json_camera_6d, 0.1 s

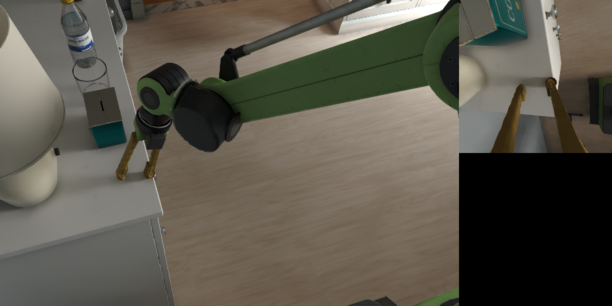R -206 41 972, -36 61 70, 88 -3 47, 45. Camera 1722, 5 -56 -83
{"arm": {"position": [-0.206, 0.041, 0.972], "rotation": [-0.315, -0.789, 0.528, 0.880, -0.034, 0.475], "gripper": 0.045}}

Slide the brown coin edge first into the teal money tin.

{"arm": {"position": [-0.205, 0.038, 0.969], "rotation": [-0.315, -0.791, 0.525, 0.870, -0.019, 0.493], "gripper": 0.045}}
